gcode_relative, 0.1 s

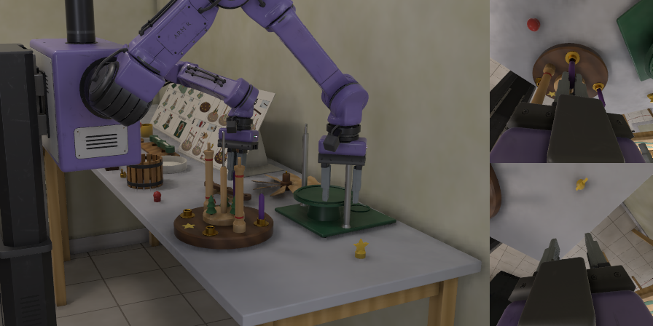R 499 -360 172, 0 0 -100, 79 -62 0, 52. L 435 32 119, -12 -11 -99, 67 -75 0, 12. Base. Camera -245 -1464 591, 41 87 -26, 90 -43 0

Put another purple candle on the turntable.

T2 G91 G1 X0.0 Y0.1 Z-6.3 A0.0 B0.0 C0.0 S0.4
